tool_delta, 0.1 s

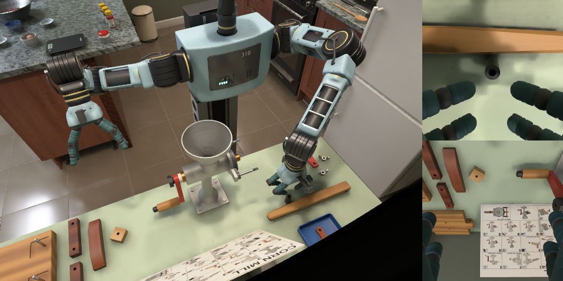R -330 540 444, 18 87 -46, 93 0 37, 112, tips 19 -66 131, 19 66 131, -19 66 131, -19 -66 131. L 211 775 450, 0 100 0, -93 0 -36, 29, tips 19 23 109, 19 -22 109, -19 -23 109, -19 22 109. Base. Camera 832, -4 76 65, 100 5 0

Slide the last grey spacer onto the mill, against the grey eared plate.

R500500500500500500500t500500500i500500500m500500500r500500500 L500500505500500500501i500500500m500500500r500500500 B500500500
